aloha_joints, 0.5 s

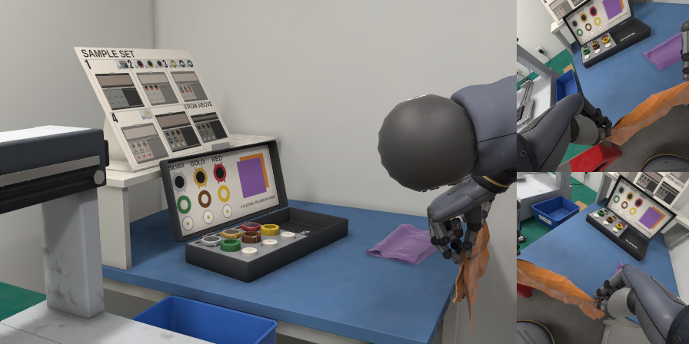R joints 42 33 -56 124 38 -87 57, 440 -51 127, -17 13 -98, 95 27 -13, 0, tips 14 38 125, 25 47 125, 4 48 126, -10 43 56, -22 42 51. L joints 71 51 -94 141 37 -89 110, 383 139 128, -9 -17 -98, -96 -26 13, 0, tips 15 -38 126, 23 -49 125, 3 -48 126, -10 -43 56, -22 -42 51. Torso joints 766. Base. Camera 27 961 432, 69 -70 -20, -71 -70 0
[1.239, 0.893, -1.645, 2.457, 0.648, -1.556, 1.916, 0.00, 0.015, -0.038, 0.126, 0.023, -0.049, 0.125, 0.003, -0.048, 0.126, -0.010, -0.043, 0.056, -0.022, -0.042, 0.051, 0.739, 0.580, -0.983, 2.156, 0.667, -1.522, 0.987, 0.00, 0.014, 0.038, 0.125, 0.025, 0.047, 0.125, 0.004, 0.048, 0.126, -0.010, 0.043, 0.056, -0.022, 0.042, 0.051, 0.766, 0.000, 0.000, 0.000]

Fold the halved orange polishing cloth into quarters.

[1.142, 0.867, -1.751, 2.403, 0.439, -1.513, 1.965, 0.00, 0.017, -0.061, 0.117, 0.021, -0.042, 0.122, 0.005, -0.039, 0.121, -0.011, -0.042, 0.056, -0.021, -0.041, 0.051, 0.642, 0.598, -1.036, 2.102, 0.524, -1.371, 0.971, 0.00, 0.017, 0.058, 0.118, 0.021, 0.039, 0.121, 0.005, 0.038, 0.120, -0.010, 0.043, 0.056, -0.021, 0.042, 0.051, 0.766, 0.000, 0.000, 0.000]
